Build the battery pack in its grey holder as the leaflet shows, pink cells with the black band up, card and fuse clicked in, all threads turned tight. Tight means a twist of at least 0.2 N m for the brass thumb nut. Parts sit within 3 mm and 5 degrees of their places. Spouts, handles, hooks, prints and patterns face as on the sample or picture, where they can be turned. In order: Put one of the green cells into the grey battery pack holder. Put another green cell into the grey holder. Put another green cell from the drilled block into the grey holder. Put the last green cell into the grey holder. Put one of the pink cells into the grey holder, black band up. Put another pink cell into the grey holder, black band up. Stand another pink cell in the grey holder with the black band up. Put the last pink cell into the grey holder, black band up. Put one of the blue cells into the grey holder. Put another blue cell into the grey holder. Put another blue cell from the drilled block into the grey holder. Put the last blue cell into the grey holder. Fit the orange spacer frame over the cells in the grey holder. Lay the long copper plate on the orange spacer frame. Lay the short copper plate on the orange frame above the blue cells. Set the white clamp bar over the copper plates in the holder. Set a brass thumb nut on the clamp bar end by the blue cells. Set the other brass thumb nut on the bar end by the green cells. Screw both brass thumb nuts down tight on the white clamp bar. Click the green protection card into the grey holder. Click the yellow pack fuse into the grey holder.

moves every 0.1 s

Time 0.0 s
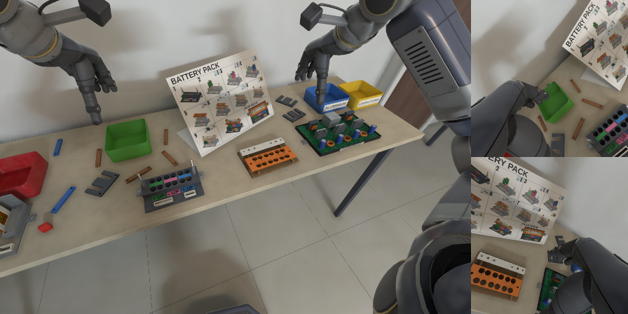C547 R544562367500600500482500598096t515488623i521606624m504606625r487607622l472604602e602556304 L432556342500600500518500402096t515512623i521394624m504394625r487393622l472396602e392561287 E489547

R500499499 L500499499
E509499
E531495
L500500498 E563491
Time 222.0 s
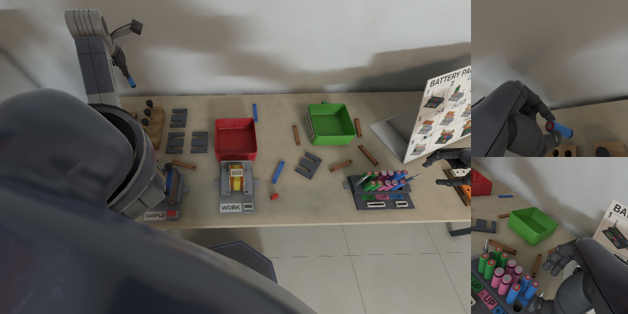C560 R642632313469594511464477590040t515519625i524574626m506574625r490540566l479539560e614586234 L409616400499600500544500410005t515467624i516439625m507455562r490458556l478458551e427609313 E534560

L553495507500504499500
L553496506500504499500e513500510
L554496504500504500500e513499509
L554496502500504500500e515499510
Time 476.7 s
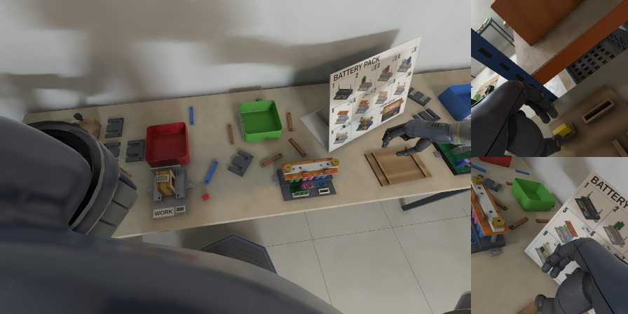C562 R625641333483598498429489570032t515523624i524570625m506570625r490540566l478540559e617578255 L336658288501600493487508599023t515472624i523434625m507434625r490459566l479460559e404606289 E522562

L502503494500497500500
L501500498500499500500
hold
hold
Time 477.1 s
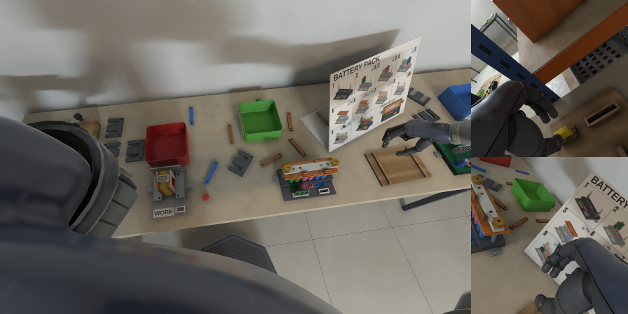C562 R625641333483598498429489570032t515523624i524570625m506570625r490540566l478540559e616578255 L337659287501600492484508598023t515472624i523434625m507434625r490459566l479460559e404606288 E522562

hold
hold
L501499499
hold
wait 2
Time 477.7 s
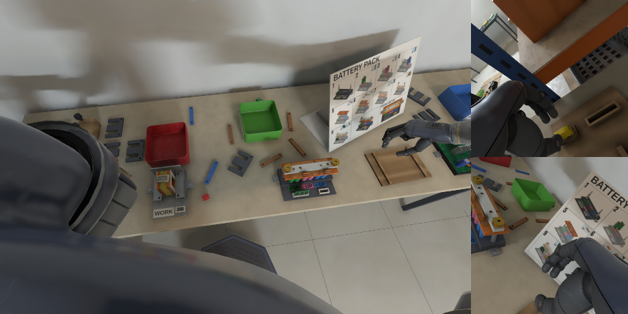C562 R625641333483598498429489570032t515523624i524570625m506570625r490540566l478540559e617578255 L337659287501600492484508598023t515472624i523434625m507434625r490459566l479460559e404606288 E522562

L502508498501500500500
L503517497t500497500i500504500m500504500
L503519497501499500500t500496500i500505500
L501515498t500496500m500505500
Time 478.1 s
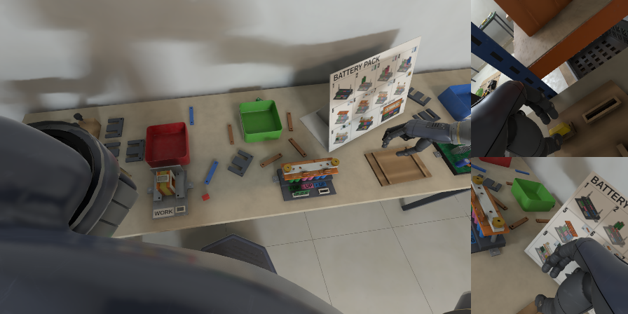C562 R625641333483598498429489570032t515523624i524570625m506570625r490540566l478540559e617578255 L338665286501600493483507598018t515470624i523437625m507437625r490459566l479460559e405607288 E522562

L500508499501500500500t500496500i500505500m500505500
L500502499t500497500i500505500m500505500
L500500499t500497500i500505500m500505500
Lt500496500i500505500m500505500
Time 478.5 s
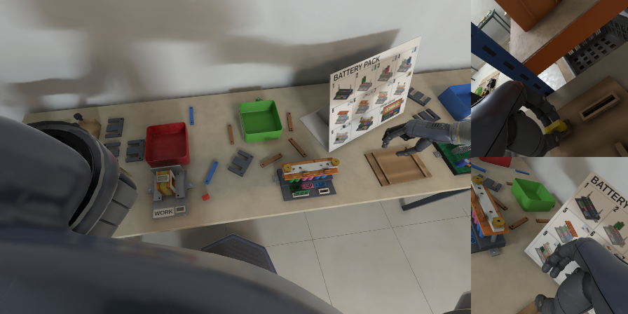C562 R625641333483598498429489570032t515523624i524570625m506570625r490540566l478540559e617578255 L338667286501600494483506598009t515466624i523443626m507443625r490459566l479460559e405606288 E522562

Li500505500m500505500
Lt500501500i500503500m500501500
Lt501495498i499503498m499502498r500500499
Lt501488496i499504497m499504497r500500497l500500498
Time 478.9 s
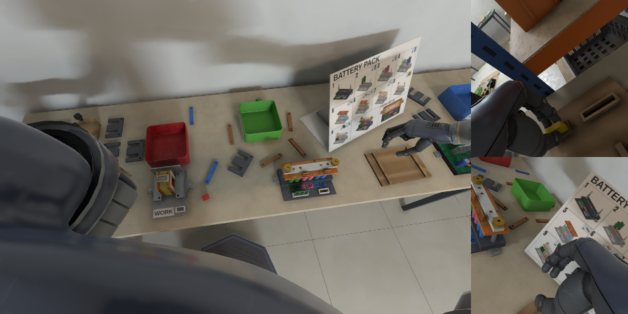C562 R625641333483598498429489570032t515523624i524570625m506570625r490540566l478540559e616578255 L338667286501600494483506598007t515467625i524446626m507445625r490459566l479460559e405606288 E522562

Lt502484495i499505498m499506497
Li499505498r500500497l501500497
Lt501487496i499506498r500500497
Li498507497l501500498
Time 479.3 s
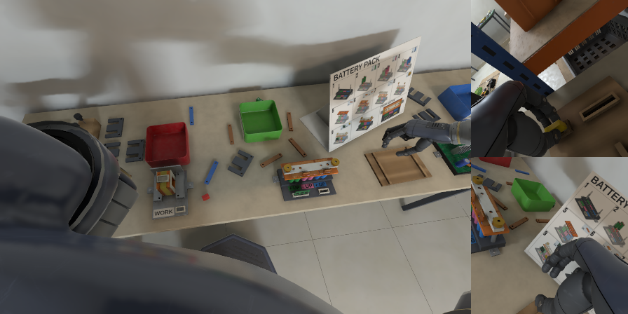C562 R625641333483598498429489570032t515523624i524570625m506570625r490540566l478540559e617578255 L338667286501600494483506598005t515464624i524445625m506445625r490460563l479460556e405606288 E522562

L500497499r500500497l500500498
L500489499r500500497l500500498
L500479500500501500500
L497474508500504500500r500499497l500500498
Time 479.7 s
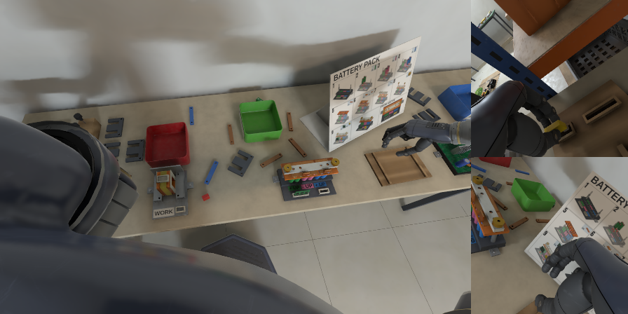C562 R625641333483598498429489570032t515523624i524570625m506570625r490540566l478540559e617578255 L338662286501600494484506598004t515464624i523445625m506445625r491460559l479460554e405607288 E522562

L493473517501508500500
L490475527501513500500
L487478535501517500500r499499498l500499499
L485478538502518500500
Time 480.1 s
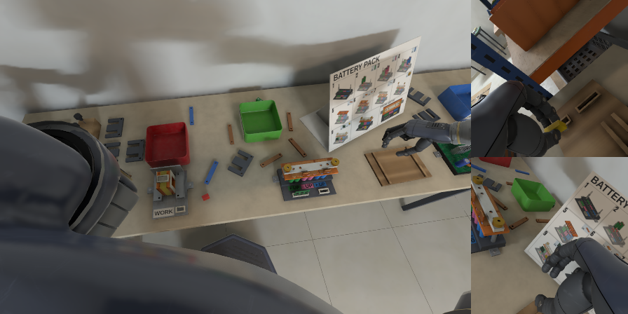C562 R625641333483598498429489570032t515523624i524570625m506570625r490540566l478540559e616578256 L334652298500600495502505600005t515464624i523445625m506445625r490459557l479460552e404603292 E522562

L486478538502518500500
L487479538502519500500r500498499l500499499
L489479538502519500500
L493480537502518500500
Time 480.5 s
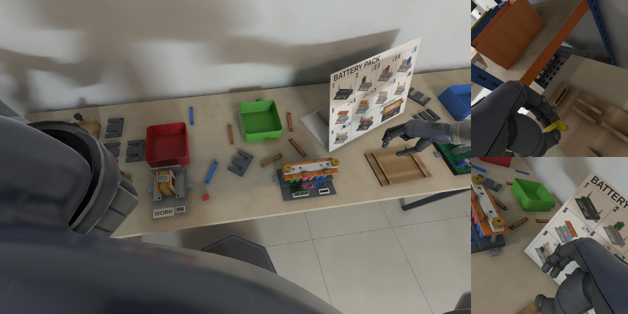C562 R625641333483598498429489570032t515523624i524570625m506570625r490540566l478540559e617578255 L328642316499600497530503595004t515464624i523445625m506445625r490457556l478459551e402596299 E522562

L499482535501518500500
L506485534501519500500
L512487532501519499500
L519489530501519499500e511512502
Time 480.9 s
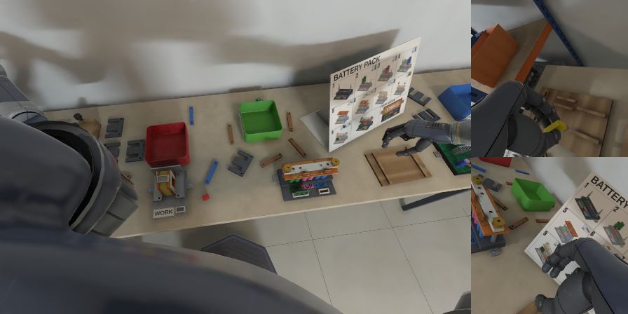C562 R625641333483598498429489570032t515523624i524570625m506570625r490540566l478540559e617578255 L330636331500600499556501583004t515464624i523445625m506445625r490457556l478458551e405596303 E522562

L524491529501518500500
L531494527501518500500
L537496526501519500500
L543498525500519500500
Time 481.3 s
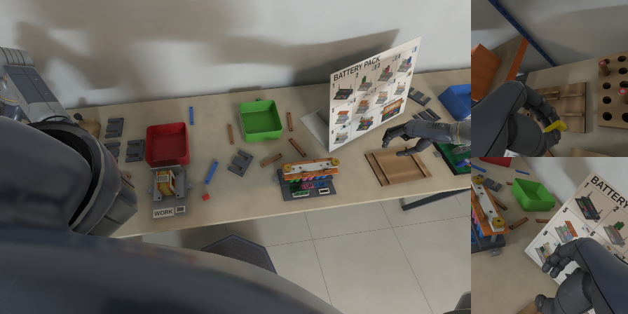C562 R625641333483598498429489570032t515523624i524570625m506570625r490540566l478540559e617578255 L343633344499600500577501563004t515464624i523445625m506445625r490457556l478458551e412604303 E522562

L546499524500518499500
L548500524500518499500
L548500524500518500500
L548500523500518500500
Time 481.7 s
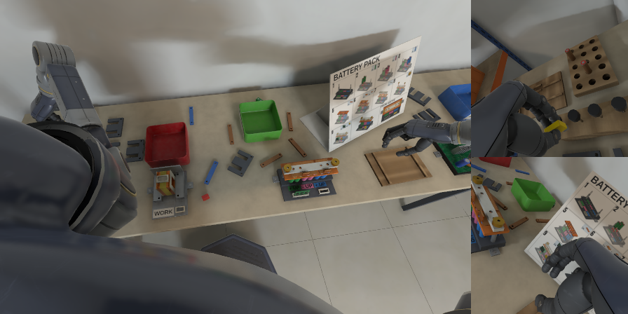C562 R625641333483598498429489570032t515523624i524570625m506570625r490540566l478540559e616578255 L364633355499600500592501539004t515464624i523445625m506445625r490457556l478458551e422612301 E522562

L548500523500519499500e514509497
L548500524500519499500
L547500524501518499500
L547500524501518500500
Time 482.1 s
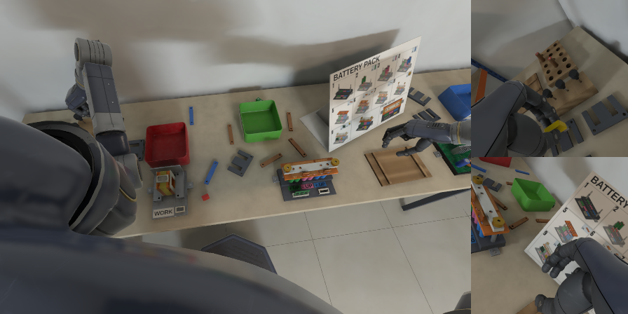C562 R625641333483598498429489570032t515523624i524570625m506570625r490540566l478540559e616578255 L385633366500600500599500512004t515464624i523445625m506445625r490457556l478458551e428616300 E522562

L548500523500518500500t500487496i499506498
L548500522500519499500
L548500521500519499500
L549499519500518500500
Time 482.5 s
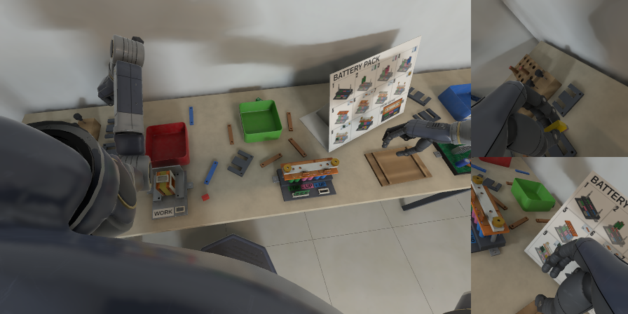C562 R625641333483598498429489570032t515523624i524570625m506570625r490540566l478540559e616578255 L407633376500600500599500483004t515464624i523445625m506445625r490457556l478458551e434617301 E522562

L550499517500518500500e508500505
L551500514500519499500e507500504
L552499512500519499500
L553499510501518500500
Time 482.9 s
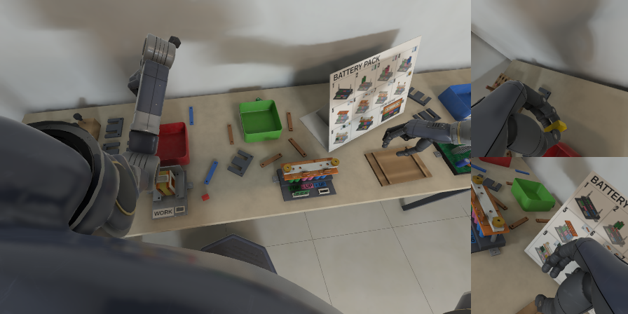C562 R625641333483598498429489570032t515523624i524570625m506570625r490540566l478540559e616578255 L427633383500600499591500459004t515464624i523445625m506445625r490457556l478458551e438617303 E522562

L553499507501518500500
L553499503500518499500
L553499500500518499500
L553499498500518500500
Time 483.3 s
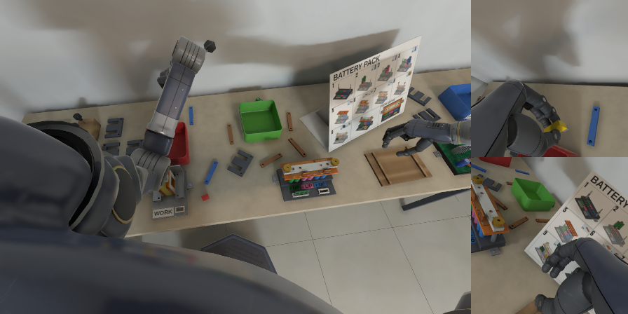C562 R625641333483598498429489570032t515523624i524570625m506570625r490540566l478540559e616578255 L454633385500600500574500433004t515464624i523445625m506445625r490457556l478458551e443618304 E522562

L553499495500517500500e509498505
L552498491500516499500e508498504
L551498488500516499500
L551498485500516499500
